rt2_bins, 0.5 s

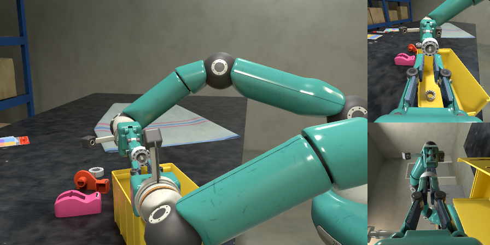R 579 -266 211, 18 98 0, 0 0 -100, 4. L 590 -186 205, -17 -98 0, -98 17 0, 16. Camera 791 421 444, -41 -88 -23, -91 42 0

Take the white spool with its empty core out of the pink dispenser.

0 128 128 128 128 128 128 255 127 127 130 128 128 128 212
